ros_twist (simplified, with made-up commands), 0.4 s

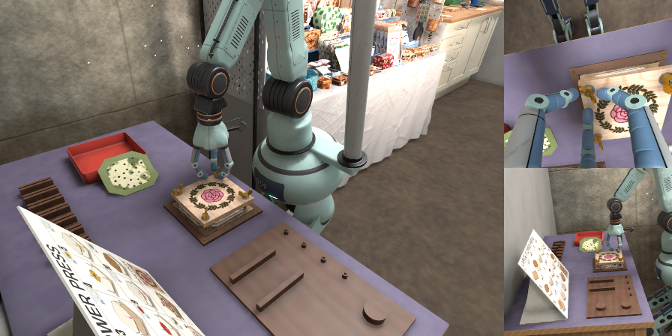R 274 32 67, 0 0 -100, 65 76 0, 32, tips 0 -24 146, 21 12 146, -20 12 147. Base. Camera 689 650 560, -56 -62 -54, -75 66 1

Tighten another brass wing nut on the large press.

twist: {linear: {x: 0.001, y: 0.001, z: 0.005}, angular: {x: -0.01, y: 0.00, z: -0.01}}
gripper: {position: 0.033}
thumb: {thumb_x: 0.000, thumb_y: 0.000, thumb_z: 0.000}
index: {index_x: 0.000, index_y: 0.000, index_z: 0.000}
middle: {middle_x: 0.000, middle_y: 0.000, middle_z: 0.000}
cmd_vel: {linear: {x: 0.000, y: 0.000}, angular: {z: 0.000}}
